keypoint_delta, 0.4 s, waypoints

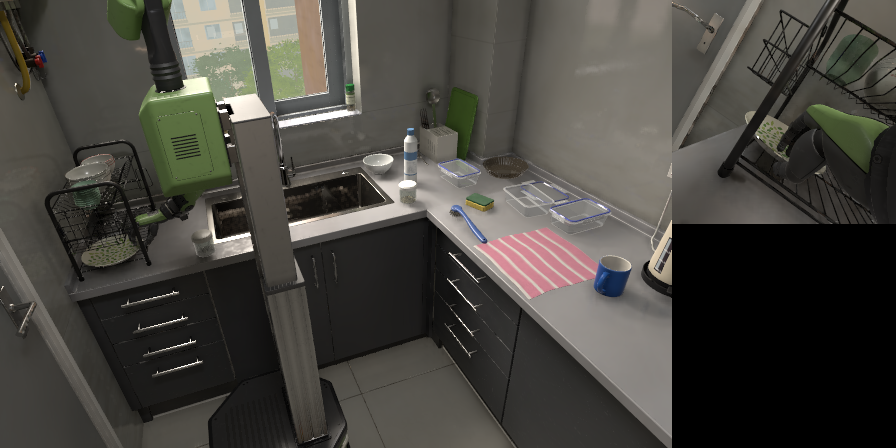R -801 824 1357, -46 84 -29, -75 -54 -38, 17, tips 15 30 124, 21 63 125, 4 63 124, -13 64 121. Base. Camera 1710, -4 51 86, 100 8 0

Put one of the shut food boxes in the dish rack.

R523470524514501486514496473t500499500i500501500m500501501r500500500 B500500500
